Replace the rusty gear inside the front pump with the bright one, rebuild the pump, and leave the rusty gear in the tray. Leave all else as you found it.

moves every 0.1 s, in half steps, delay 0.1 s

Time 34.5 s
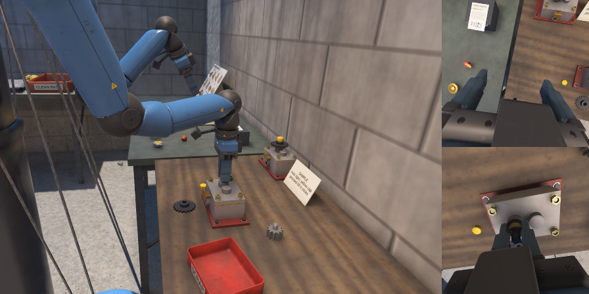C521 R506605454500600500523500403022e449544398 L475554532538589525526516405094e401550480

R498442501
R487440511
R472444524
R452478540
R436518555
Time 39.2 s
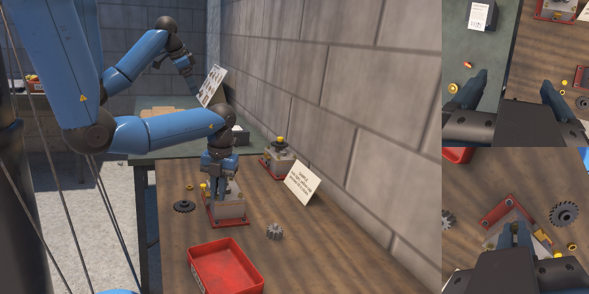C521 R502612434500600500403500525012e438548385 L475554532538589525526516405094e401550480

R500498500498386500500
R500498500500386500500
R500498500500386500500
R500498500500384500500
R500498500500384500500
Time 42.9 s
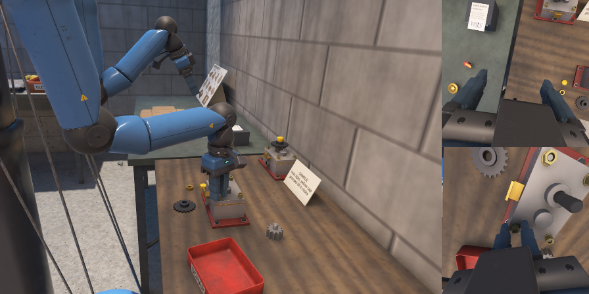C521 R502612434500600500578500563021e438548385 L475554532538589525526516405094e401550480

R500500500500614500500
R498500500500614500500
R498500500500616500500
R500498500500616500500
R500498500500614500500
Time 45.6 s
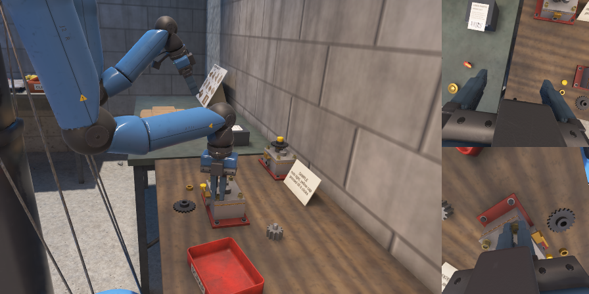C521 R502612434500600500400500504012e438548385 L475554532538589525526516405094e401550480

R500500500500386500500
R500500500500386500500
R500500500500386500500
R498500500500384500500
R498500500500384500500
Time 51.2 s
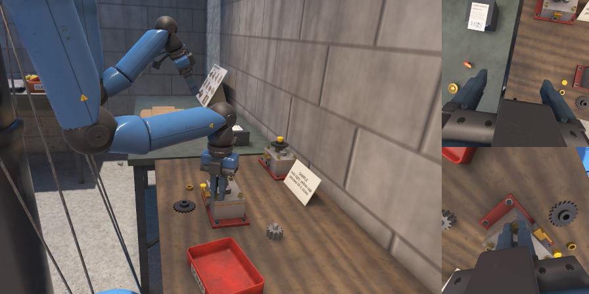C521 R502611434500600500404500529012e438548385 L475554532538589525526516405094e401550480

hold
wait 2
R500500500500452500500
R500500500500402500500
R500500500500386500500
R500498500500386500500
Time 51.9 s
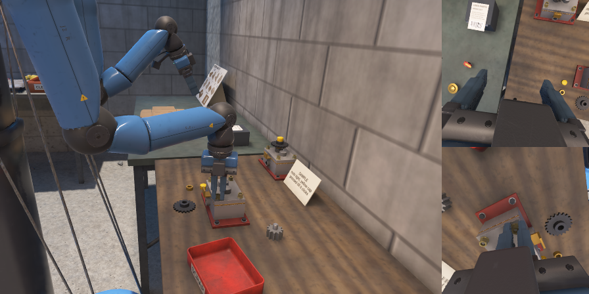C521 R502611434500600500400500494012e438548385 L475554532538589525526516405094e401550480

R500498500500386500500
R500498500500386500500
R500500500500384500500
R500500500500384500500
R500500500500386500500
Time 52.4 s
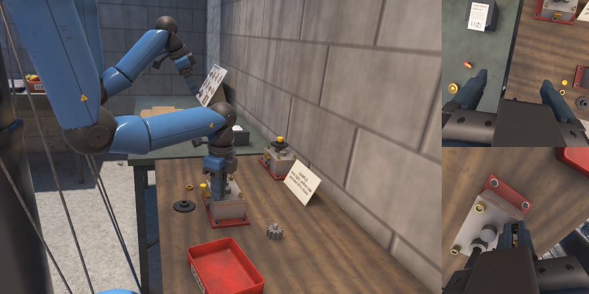C521 R502611434500600500459500409012e438548385 L475554532538589525526516405094e401550480

R500500500500386500500
R500500500500386500500
R500500500500384500500
R500500500500384500500
R500500500500384500500
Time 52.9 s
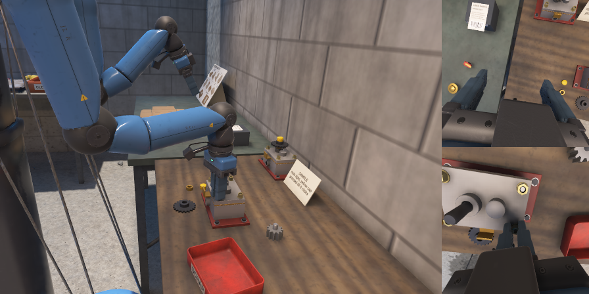C521 R502611434500600500562500422012e438548385 L475554532538589525526516405094e401550480

R500500500500386500500
R500500500500386500500
R500500500500384500500
R500500500500384500500
R500498500500386500500
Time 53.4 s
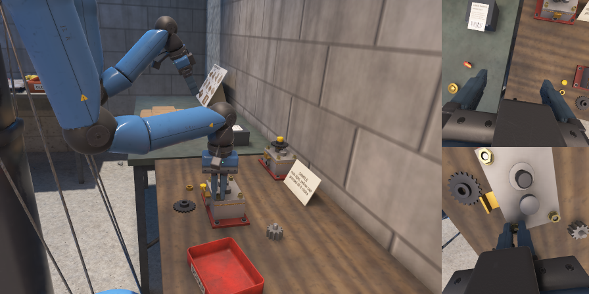C521 R502611434500600500598500519012e438548385 L475554532538589525526516405094e401550480

R500498500500386500500
R500498500500384500500
R500498500500384500500
R500500500500386500500
R500500500500394500510
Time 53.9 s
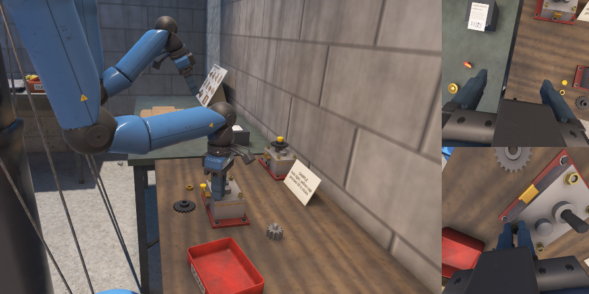C521 R502611434500600500528500596012e438548385 L475554532538589525526516405094e401550480

R500500500500432500509
hold
hold
R500500500500500500500
hold
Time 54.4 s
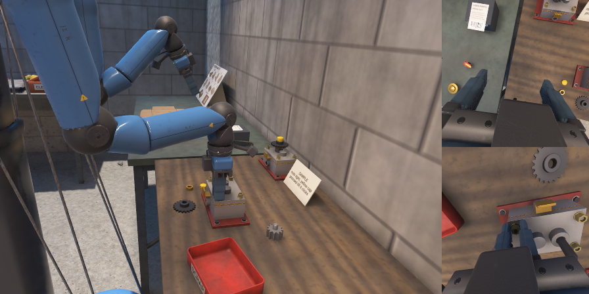C521 R502611434500600500478500597021e438548385 L475554532538589525526516405094e401550480

hold
hold
R500498500500548500500
R500498500500598500500
R500500500500614500500
R499500498500614500500
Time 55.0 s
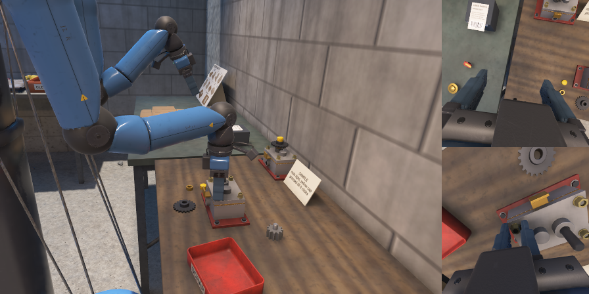C521 R502611434500600500513500599021e438548385 L475554532538589525526516405094e401550480

R499500498500616500500
R500500500500616500500
R500500500500614500500
R500498500500614500500
R500498500500614500500
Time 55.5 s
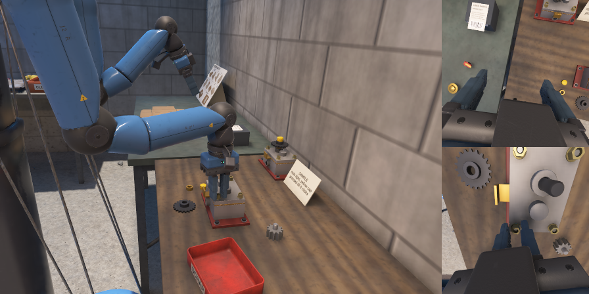C521 R502611434500600500594500534021e438548385 L475554532538589525526516405094e401550480

R500500500500616500500
R500500500500616500500
R500500500500614500500
R500500500500614500500
R500500500500616500500
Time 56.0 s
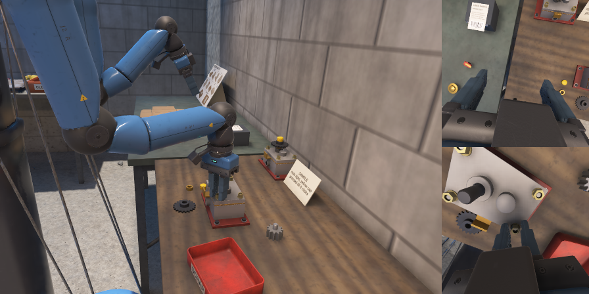C521 R502611434500600500574500433021e438548385 L475554532538589525526516405094e401550480

R500498500500616500500
R500498500500614500500
R500500500502614500500
R498500500502614500500
R498500500500614500500
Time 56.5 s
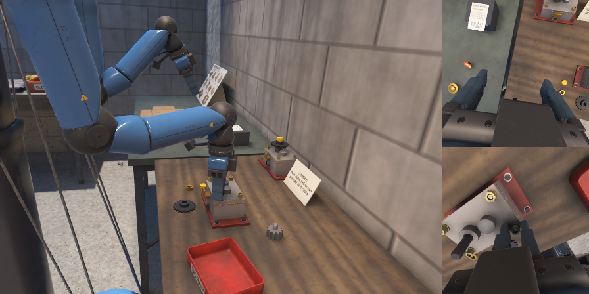C521 R502611434500600500474500403021e438548385 L475554532538589525526516405094e401550480

R500500500500616500500
R500500500500616500500
R500498500500614500500
R500498500500614500500
R500500500500606500479
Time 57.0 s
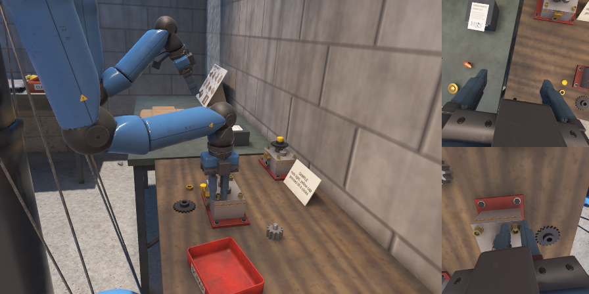C521 R502611434500600500402500478021e438548385 L475554532538589525526516405094e401550480

R500500500500566500500
R500500500500524500500
hold
hold
hold
R500498500500452500500
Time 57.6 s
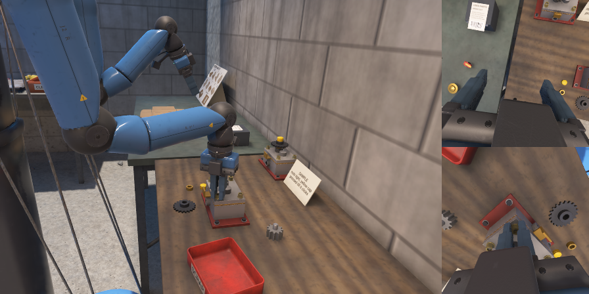C521 R502611434500600500404500530012e438548385 L475554532538589525526516405094e401550480

R500498500500402500500
R500498500500386500500
R500498500500386500500
R500498500500386500500
R500498500500384500500
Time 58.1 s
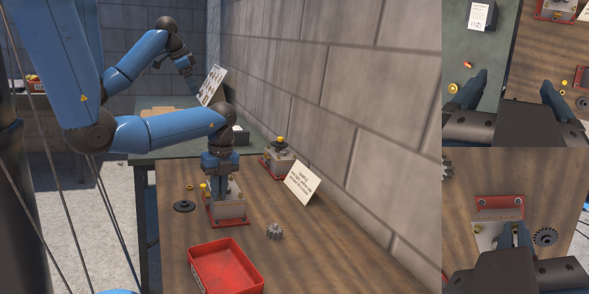C521 R502611434500600500412500453012e438548385 L475554532538589525526516405094e401550480

R498498500500384500500
R498498500500386500500
R498498500500386500500
R498498500500386500500
R498498500500386500500
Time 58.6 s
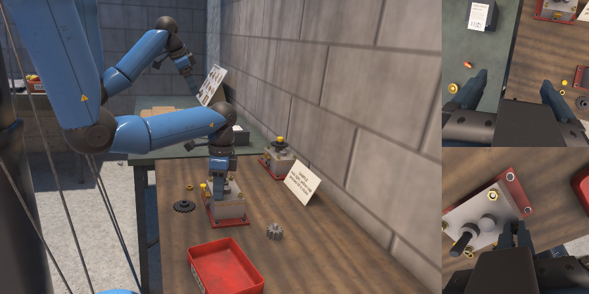C521 R502611434500600500502500400012e438548385 L475554532538589525526516405094e401550480

R498498500500384500500
R499498498500384500500
R499498498500384500500
R499498498500386500500
R499498498500386500500
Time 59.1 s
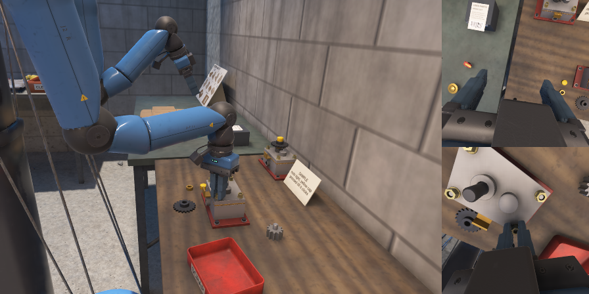C521 R502611434500600500589500455012e438548385 L475554532538589525526516405094e401550480

R499498498500386500500
R500498498500384500500
R500498498500384500500
R500498498500386498500
R500498498500386498500
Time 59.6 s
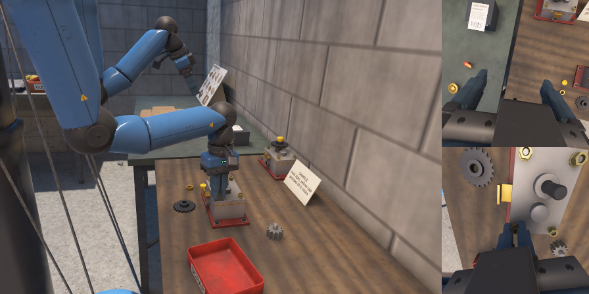C521 R502611434500600500581500559012e438548385 L475554532538589525526516405094e401550480

R500498498500384500500
R500498498500384500500
R500498498500394498510
R500498498500434498509
hold
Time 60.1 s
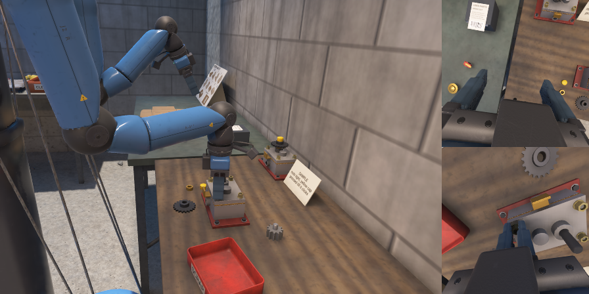C521 R501611434500600500488500599012e438548385 L475554532538589525526516405094e401550480

R500498500500496500500
hold
R500500500
hold
hold
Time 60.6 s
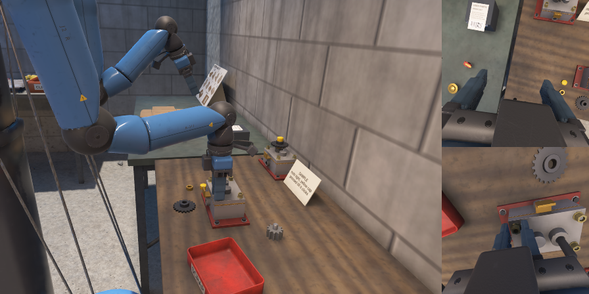C521 R502611434500600500477500597021e438548385 L475554532538589525526516405094e401550480

hold
R500500500500550500500
R500500500500598500500
R500500500500614500500
R500500500500614500500
R500500500500614500500
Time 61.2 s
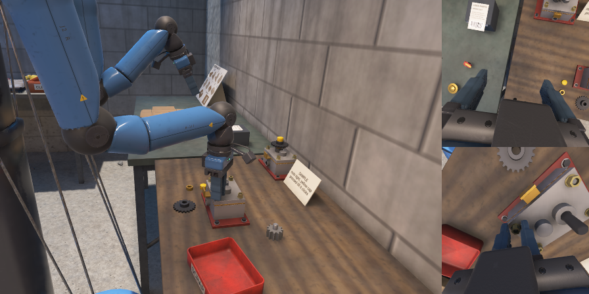C521 R502611434500600500545500589021e438548385 L475554532538589525526516405094e401550480

R500498500500614500500
R500498500500616500500
R500500500500616500500
R500500500500614500500
R500500500500614500500
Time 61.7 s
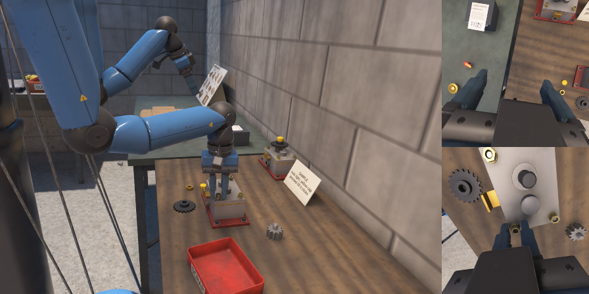C521 R502611434500600500600500502021e438548385 L475554532538589525526516405094e401550480

R500500500500614500500
R500500500502616500500
R500498500502616500500
R498498500500614500500
R498500500500614500500
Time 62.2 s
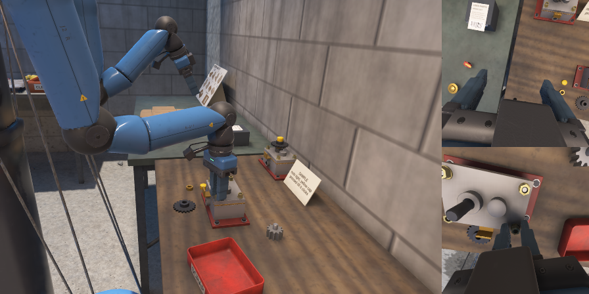C521 R502611434500600500548500412021e438548385 L475554532538589525526516405094e401550480

R500500500500616500500
R500500500500614500500
R500500500500614500500
R500500500500616500500
R500498500502616500500
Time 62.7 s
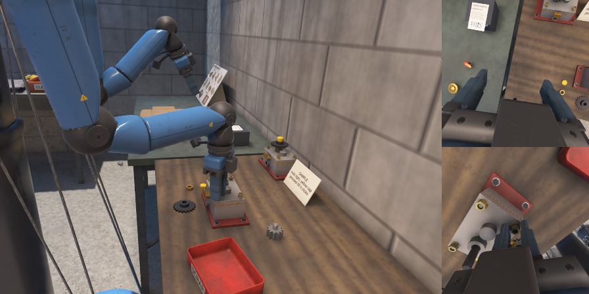C521 R502611434500600500444500417021e438548385 L475554532538589525526516405094e401550480

R500498500502614500500
R500500500500614500500
R500500500500614500500
R500500500500608500479
R500500500500566500500
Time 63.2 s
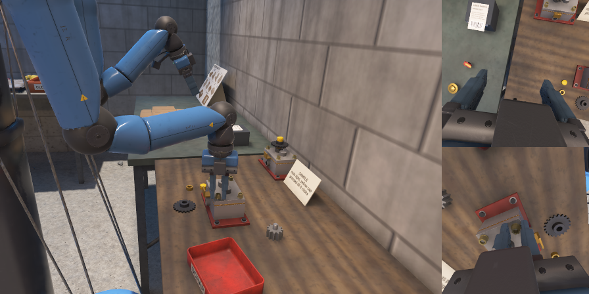C521 R502611434500600500401500510021e438548385 L475554532538589525526516405094e401550480

R500500500500524500500
hold
hold
hold
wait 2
R500498500500450500500
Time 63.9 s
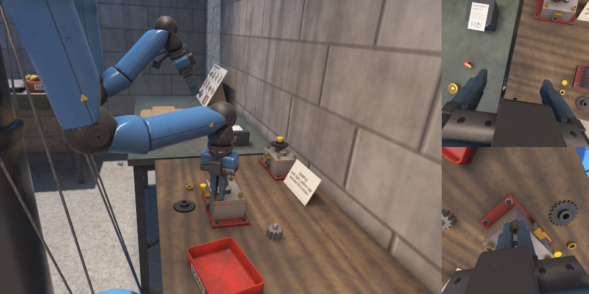C521 R502611434500600500405500530012e438548385 L475554532538589525526516405094e401550480

R500498500500402500500
R500498500500386500500
R500498498500386500500
R500498498500386500500
R500498500500386500500
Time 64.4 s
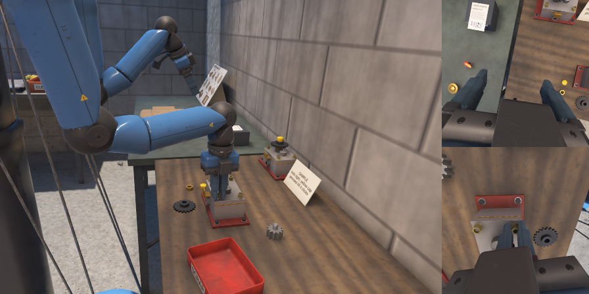C521 R502611434500600500412500452012e438548385 L475554532538589525526516405094e401550480

R500498500500384500500
R500496500500386500500
R500496500500386500500
R500496500500384500500
R500496500500384500500
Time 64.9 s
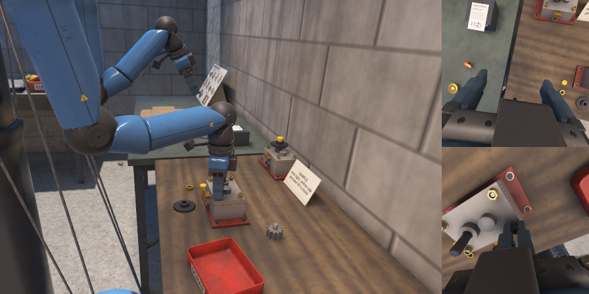C521 R502611434500600500501500400012e438548385 L475554532538589525526516405094e401550480

R500496500500386500500
R500496500500386500500
R500496500500384500500
R500496500500384500500
R500494500500386500500
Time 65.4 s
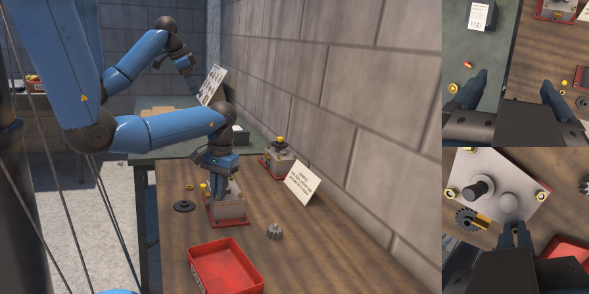C521 R502611434500600500589500455012e438548385 L475554532538589525526516405094e401550480

R500494500500386500500
R500494500500384500500
R500494500500384500500
R500494500500386500500
R500494500500386500500
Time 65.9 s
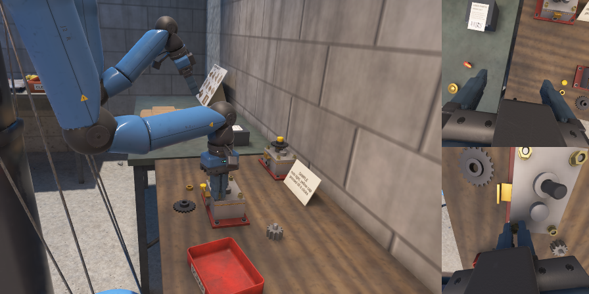C521 R502611434500600500581500559012e438548385 L475554532538589525526516405094e401550480

R498496500500384500500
R498500500500384500500
R498500500500394500500
R500500500500434500500
hold
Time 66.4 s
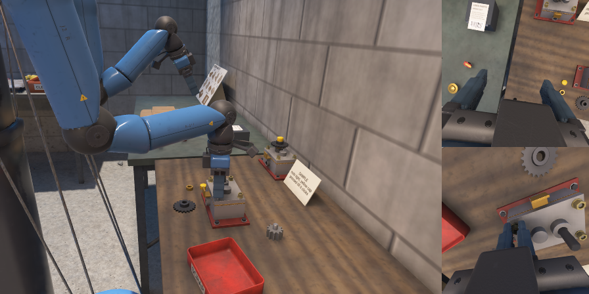C521 R502610434500600500488500599012e438548385 L475554532538589525526516405094e401550480

R499500498500496500500
hold
hold
R501486496500530500500
R502474492500560502500
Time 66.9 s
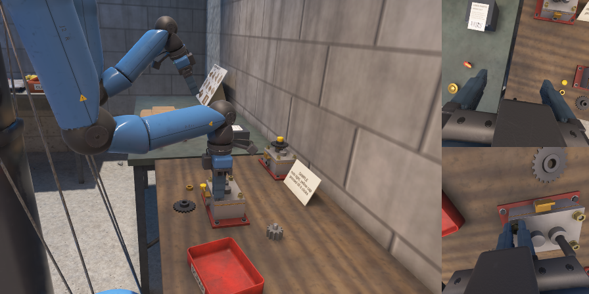C521 R502610434500600500477500597012e438548385 L475554532538589525526516405094e401550480

R505482481500584502500
R507498469500602500500
R508512465500612500500
R508520467500612500500
R505526468498612500500
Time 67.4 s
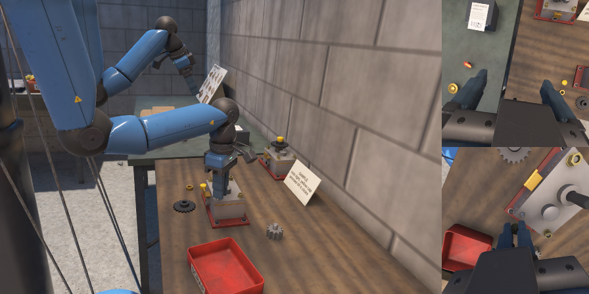C521 R503608428500600501556500583012e437549383 L475554532538589525526516405094e401550480

R506526473498612500500
R506528475500612500500
R506530475500614500500
R505530477500614500500
R505532479500612500500
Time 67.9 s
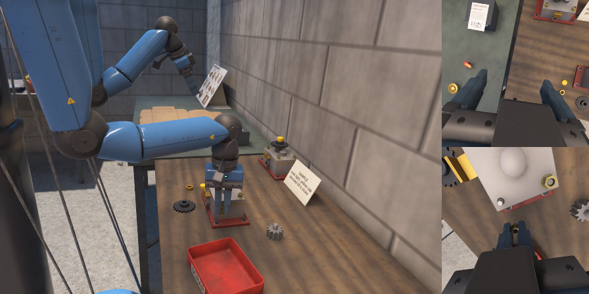C521 R505616420500600500600500490012e436549381 L475554532538589525526516405094e401550480

R504534482500612500500
R504534484500612500500
R503534488500600500500
R501534494500582500500
R500528498500550500500
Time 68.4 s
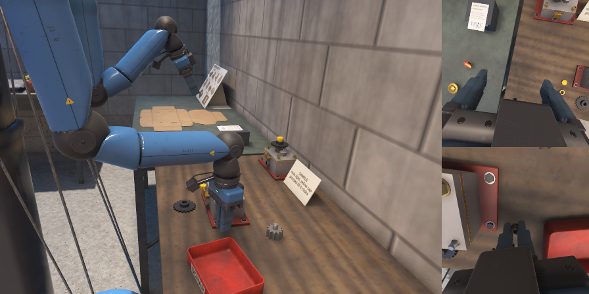C521 R506625415500600500543500410012e436549380 L475554532538589525526516405094e401550480

R500520500500518500512
R500510500
hold
hold
hold
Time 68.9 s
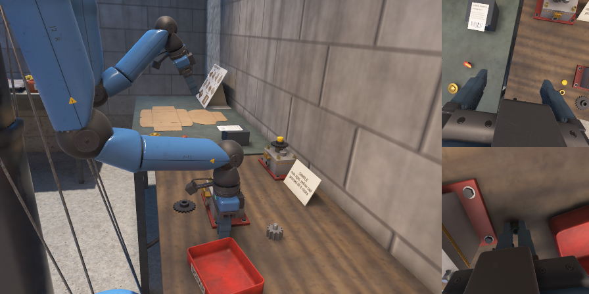C521 R506630415500600500522500402020e438549381 L475554532538589525526516405094e401550480

hold
hold
hold
R500478500500514500500
R501458504500532500500
R507446514498564500500
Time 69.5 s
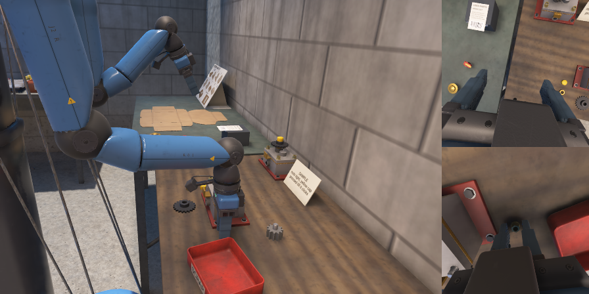C521 R506627415500600500514500401024e437549381 L475554532538589525526516405094e401550480

R513442525498594500500
R520444537500608500500
R523450542500610500500
R526454547500610500500
R525460551500610500500
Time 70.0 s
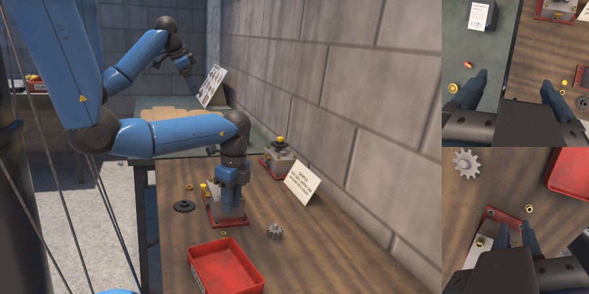C521 R511612424500600500431500428024e441548384 L475554532538589525526516405094e401550480

R526470555500610500500
R529482554500606500500
R522504540500596500500
R511524523502580499500
R504526509502546499500
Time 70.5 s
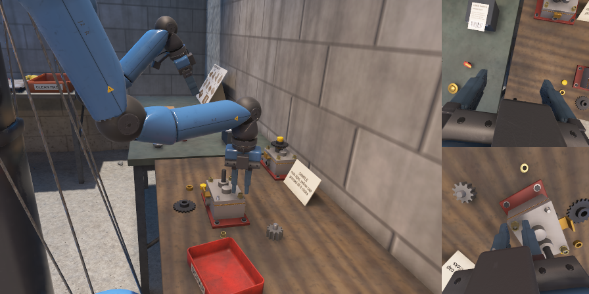C521 R517608437500600499401500516024e451544392 L475554532538589525526516405094e401550480

R501518502500516500476
R500510500
hold
hold
hold
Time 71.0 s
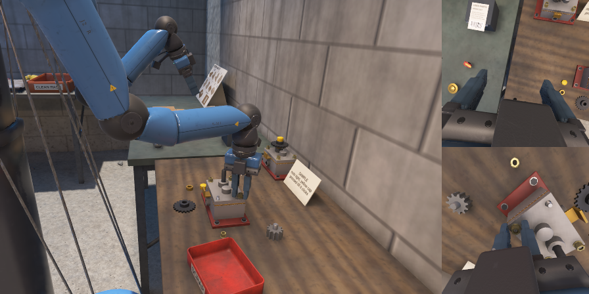C521 R518612438500600500404500530014e452544393 L475554532538589525526516405094e401550480

hold
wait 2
R500498500500452500500
R500498500500404500500
R500498500500386500500
R500498500500384500500
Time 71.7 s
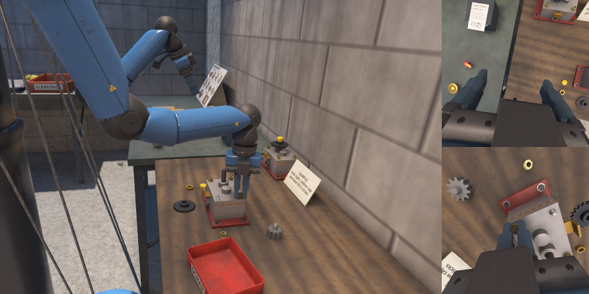C521 R518612438500600500400500494012e452544393 L475554532538589525526516405094e401550480

R500498500500386500500
R500498500500386500500
R500498500500384500500
R500498500500384500500
R500498500500386500500
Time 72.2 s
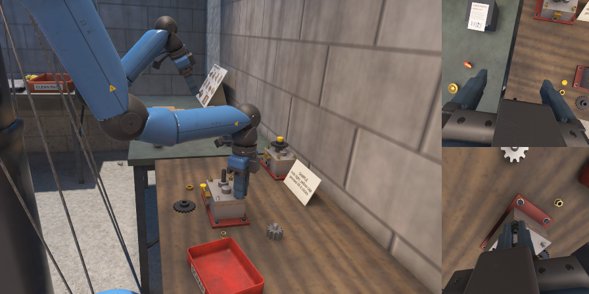C521 R518612438500600500459500409012e452544393 L475554532538589525526516405094e401550480

R500498500500386500500
R500498500500384500500
R500498500500384500500
R500498500500386500500
R500498500500386500500
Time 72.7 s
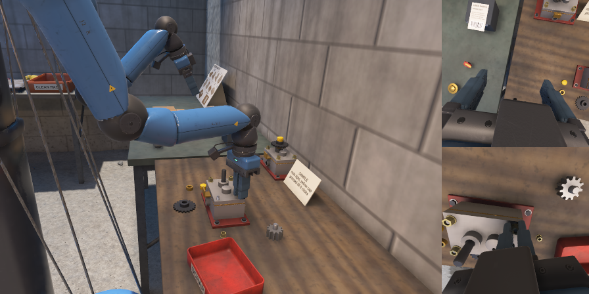C521 R518612438500600500562500422012e452544393 L475554532538589525526516405094e401550480

R500498500500384500500
R500498500500384500500
R500498500500384500500
R500498500498386500500
R500498500498386500500
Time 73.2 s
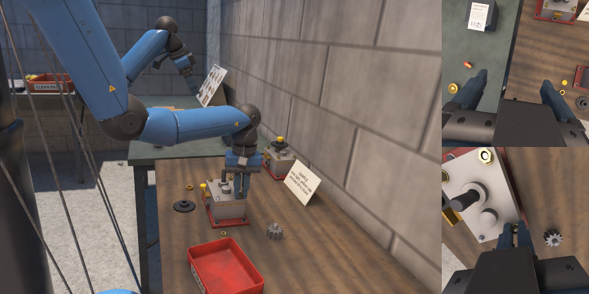C521 R518612438500600500598500519012e452544393 L475554532538589525526516405094e401550480

R500498500500386500500
R500498500500386500500
R500498500500384500500
R500498500500384500500
R500498500500392500510
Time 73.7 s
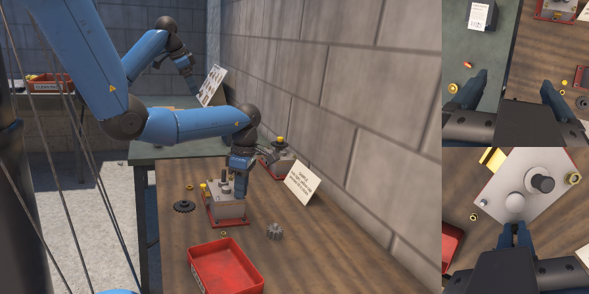C521 R518612438500600500529500596012e452544393 L475554532538589525526516405094e401550480

R500498500500434500509
R500498500500478500500
hold
R499500498500500500500
hold
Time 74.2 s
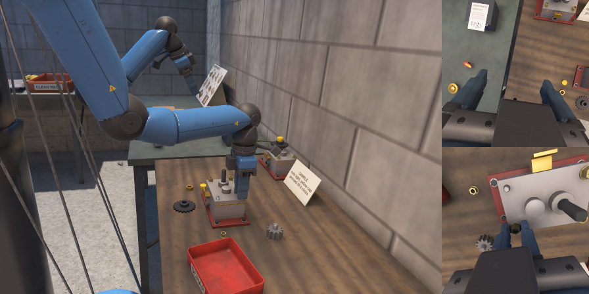C521 R518612438500600500478500597021e452544393 L475554532538589525526516405094e401550480

hold
hold
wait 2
R500500502500548500500
R500500500500596500500
R500500500500614500500
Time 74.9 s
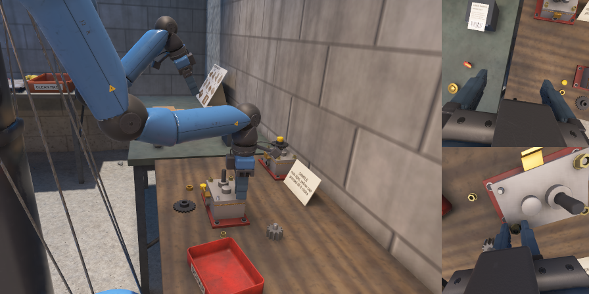C521 R518612438500600500502500600021e452544393 L475554532538589525526516405094e401550480

R500500500500616500500
R500500500500616500500
R500498500500614500500
R500498500500614500500
R500500500500614500500
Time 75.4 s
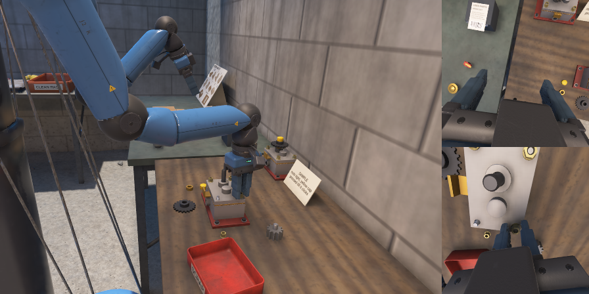C521 R518612437500600500590500544021e452544393 L475554532538589525526516405094e401550480

R500500500500616500500
R500500500500616500500
R500500500500614500500
R500500500500614500500
R500498500500614500500
